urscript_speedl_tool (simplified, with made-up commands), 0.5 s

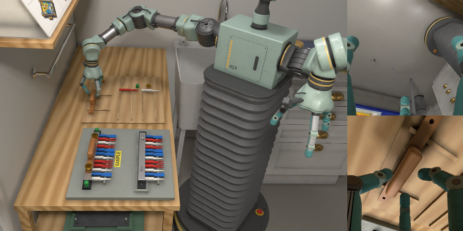R -337 941 1527, 0 100 0, 100 0 8, 46, tips 0 -31 147, 27 15 146, -27 15 146. L 390 557 756, 0 100 0, -81 0 59, 142, tips 0 82 147, 71 -41 147, -71 -41 147. Base. Camera 1818, 4 57 82, 100 -7 0

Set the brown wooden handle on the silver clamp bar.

right: speedl(in_tool([0.000, -0.001, 0.033, 0.00, 0.00, 0.00]), a=5)
right: rq_move(173)
right: set_thumb([0.000, 0.000, 0.000])
right: set_index([0.000, 0.000, 0.000])
right: set_middle([0.000, 0.000, 0.000])
left: speedl(in_tool([0.000, 0.000, 0.000, 0.00, 0.00, 0.00]), a=5)
left: rq_move(0)
left: set_thumb([0.000, 0.000, 0.000])
left: set_index([0.000, 0.000, 0.000])
left: set_middle([0.000, 0.000, 0.000])
set_base([0.000, 0.000, 0.000])
